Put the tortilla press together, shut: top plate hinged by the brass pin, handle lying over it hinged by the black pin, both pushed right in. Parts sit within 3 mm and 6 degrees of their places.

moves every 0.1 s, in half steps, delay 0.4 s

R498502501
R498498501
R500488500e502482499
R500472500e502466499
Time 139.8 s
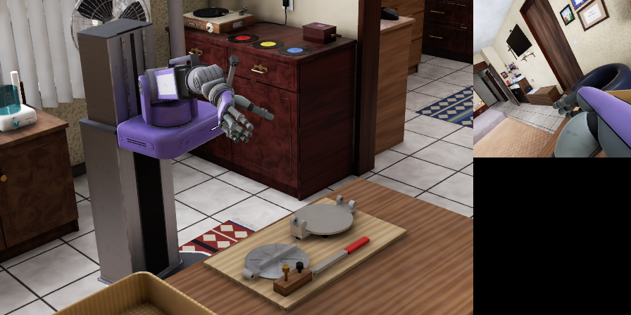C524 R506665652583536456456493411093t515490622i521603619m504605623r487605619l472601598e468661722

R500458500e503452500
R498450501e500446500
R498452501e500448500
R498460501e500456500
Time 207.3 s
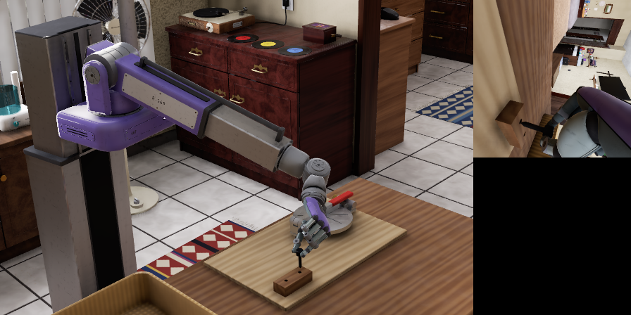C524 R529744636435557449558494419000t515536622i516564623m507532572r492528566l483531557e522708694

R487480547499520464500
R486484545499520464500
R487484547501520466500
R485486548501520466500
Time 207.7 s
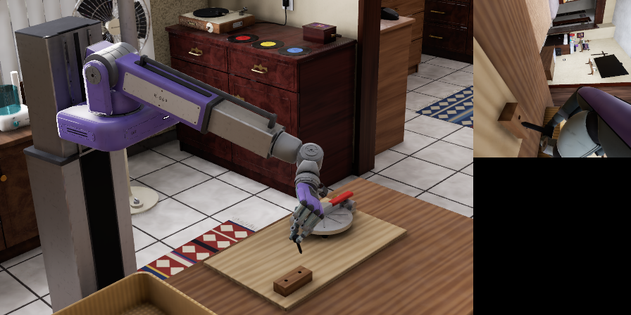C524 R527739645445571456545481413000t515536622i516564623m507532570r492528565l483531556e518701700

R485488548501520466500
R487490550501522466500
R487490550502522467500
R487492550502522467500
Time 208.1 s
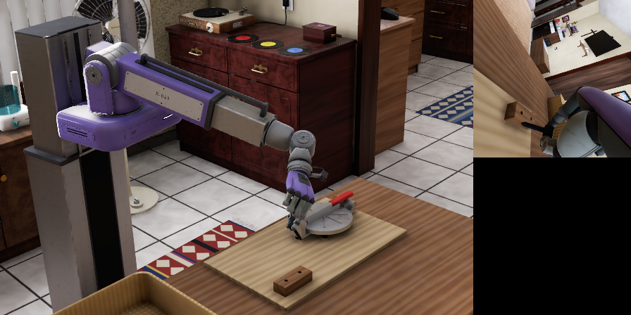C524 R525736655459583463527472408000t515536622i516564623m507532570r492528565l483531556e514695708

R485494548501522466500
R487496550500522469500
R485498551500524469500
R486502553500524469500
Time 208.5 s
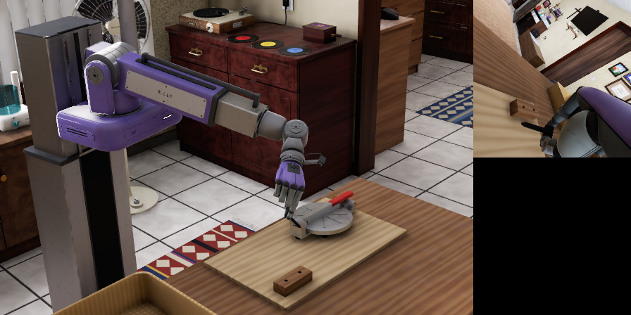C524 R523734665474591468506468405000t515536622i516564623m507532570r492528565l483531556e509691716

R485504551502524467500
R487508550500524469500
R488512551500526469500
R488516551502526470500
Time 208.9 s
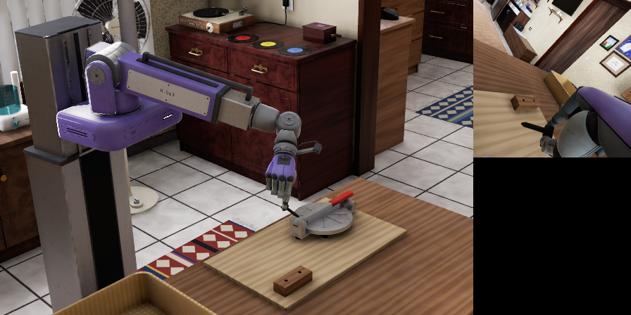C524 R521733676491595470484469406000t515536622i516564623m507532570r492528565l483531556e504689724

R488520549502526470500
R487526544502526470500
R490532542502526470500
R492540535500526472500
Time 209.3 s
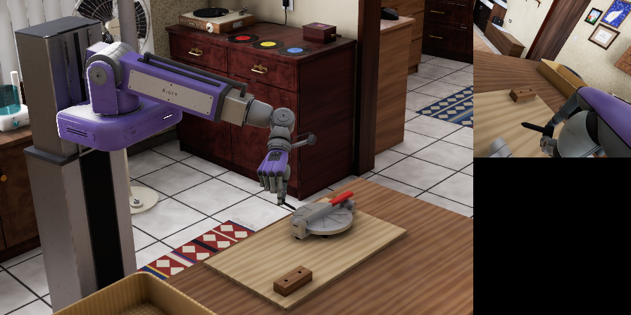C524 R520735686507595470462475411000t515536622i516564623m507532570r492528565l483531556e500689732

R494544531500528472500
R495548522501528473500t503511496
R497546515501524476500
R496538508500518482500
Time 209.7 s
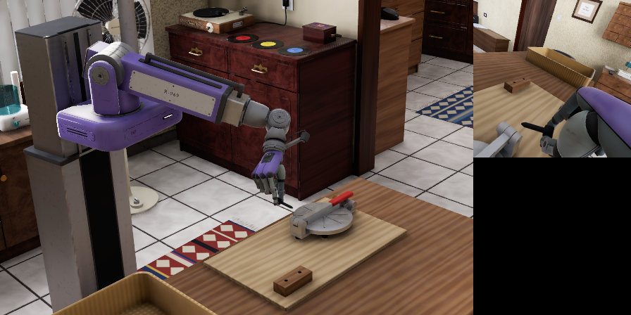C524 R518740695521592468442486420000t515536622i516564623m507532570r492528565l483531556e498692739

R497524505500512487500
R498512501
R499504498502502499500
R499502498
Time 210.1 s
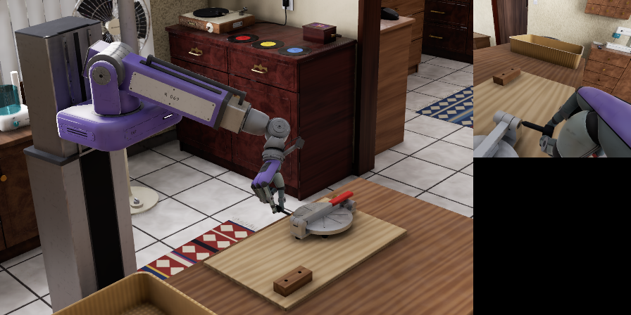C524 R518749699531587463427497431000t516536622i516564623m507532570r492528565l483531556e497699743

hold
Rt500510496
R499502498499498498500
R501504494496494495500
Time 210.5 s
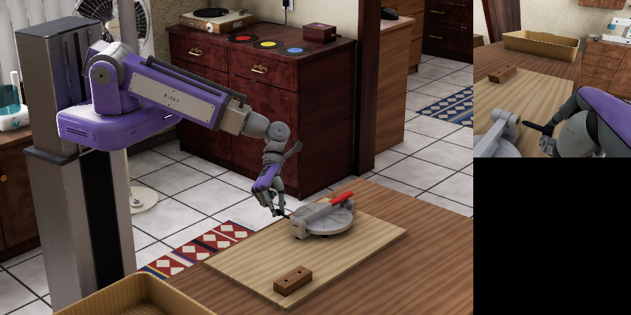C524 R518751700533586462424500435000t516536622i516564623m507532570r492528565l483531556e498701744

R504506492495492494500
R507504489
R510502487499498498500
R511500486
R513500484
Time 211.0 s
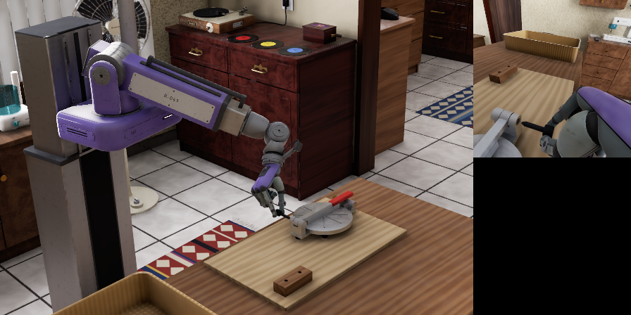C524 R518751699535586462426500433000t515537622i516564623m507532570r492528565l483531556e497702744

R513500484
R513502484
R513502484
R513500484
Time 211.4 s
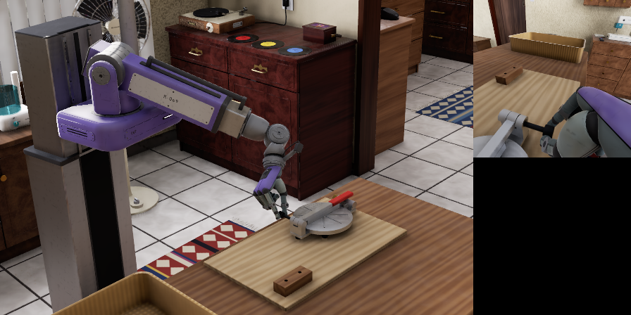C524 R521752697537584461427500432000t515537622i516564623m507532570r492528565l483531556e497703742

R511500486
R510500487
R507502489
R505502493
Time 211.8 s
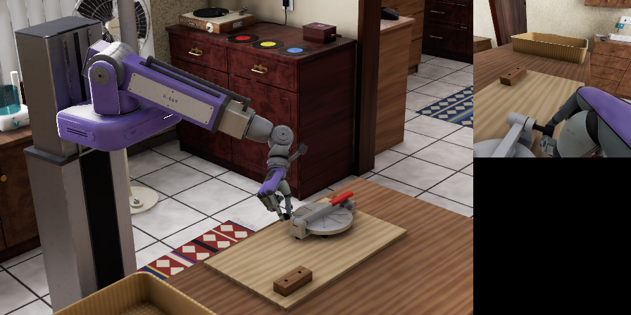C524 R523752694537585461427500432000t515537622i516565623m507532570r492528565l483531556e500703739

hold
hold
hold
Rt501505498i501497499r500500499
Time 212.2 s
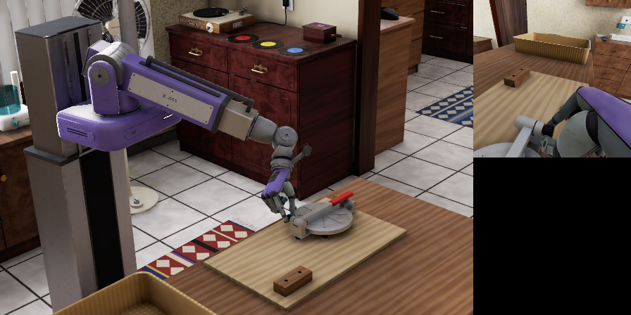C524 R526752691537584461427500432000t515537622i516565623m507532570r492528565l483531556e503703737

R499502498t499500500i499500500r500500499
R500502497t500499500i500501500r499500500
Rr499500500
R499500498t501499500i500501500r500500499
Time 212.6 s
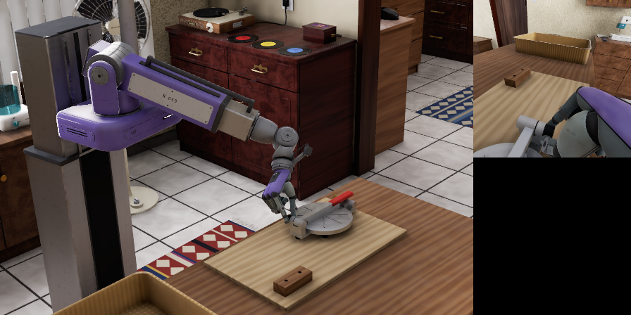C524 R526752691537584461427500432000t515537622i515565623m507532570r492528565l483531556e503703737

Ri500501500r500500499
Rt500495500i499505500m500500501r501500500l500500501
Rt500489500i500508500m500500503r500500504l500500502
Rt500487500i500510500m499502510r499502509l499500508
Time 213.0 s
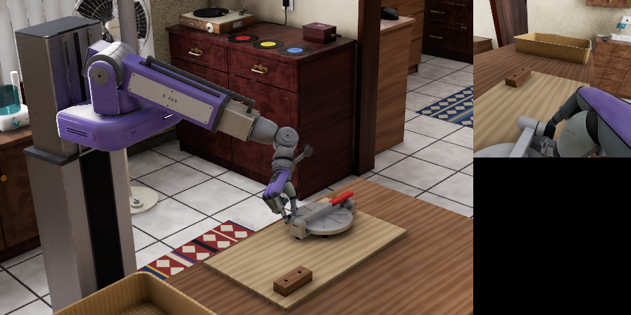C524 R527752691537584461427500432000t514535622i515566623m507532570r492528565l483531556e503703737

Rt500486500i500510500m500501507r499502508l499501510
Rt500488500i500510500m499503511r499502507l500501509
Rt500491500m500502507r500501503l500500505
Ri500503500m500503507r500501503l500500504
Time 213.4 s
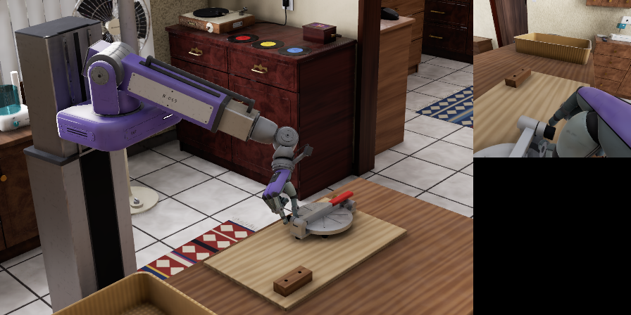C524 R526752691537584461427500432010t515528622i515573623m507532572r492528568l483531558e503703737

Ri500499500m500501503l500501502
Rm500501502l500501502
Rl500501502
hold
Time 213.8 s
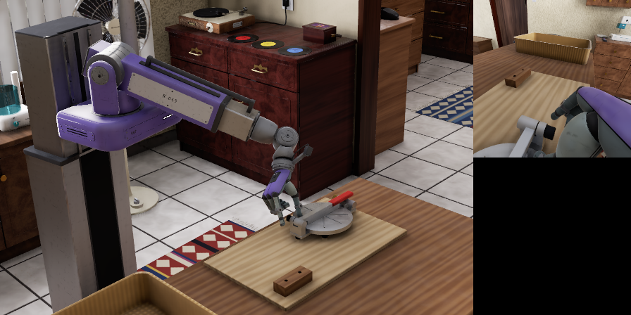C524 R526752691537584461427500432031t515514622i515584623m506535584r491531576l482531568e503703737

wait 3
R497498500
R494492502
R493478504
R492460506
R495440504
R497426500
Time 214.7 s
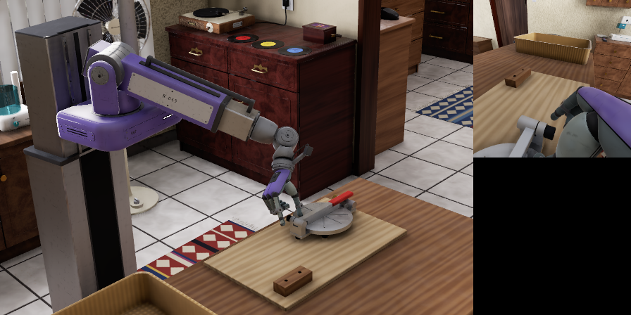C524 R526751691537584461427500432032t515512622i515582623m507536586r491531578l482532570e503703737

R502428496
R503444495
R503468495
hold
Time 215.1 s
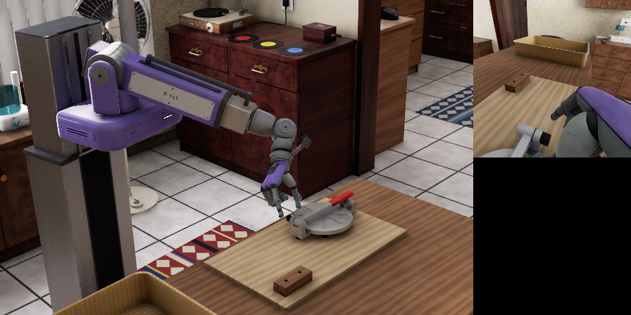C524 R525744692537585461427500431032t515512622i515582623m507536586r491531578l482532570e502696738

hold
hold
hold
hold
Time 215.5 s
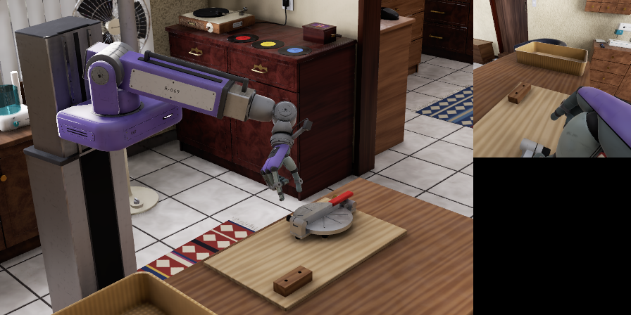C524 R526732691537585461427500431032t515512622i515582623m507536586r491531578l482532570e502686737

hold
hold
hold
hold
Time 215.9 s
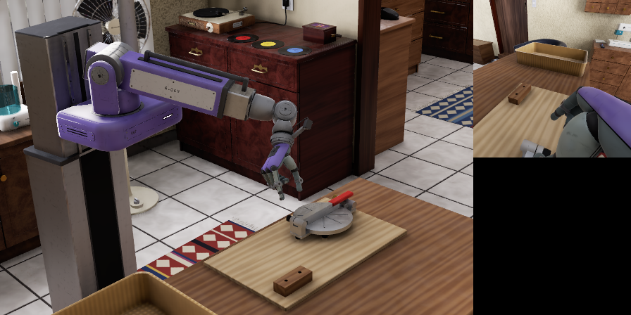C524 R526732691537584461427500431032t515512622i515582623m507536586r491531578l482532570e502686737

hold
hold
hold
hold
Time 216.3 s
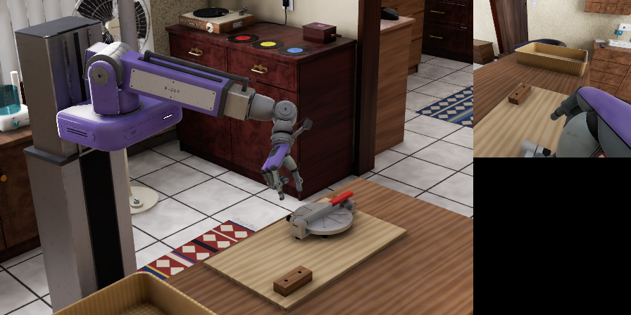C524 R526732691537584461427500431032t515512622i515582623m507536586r491531578l482532570e502686737

done
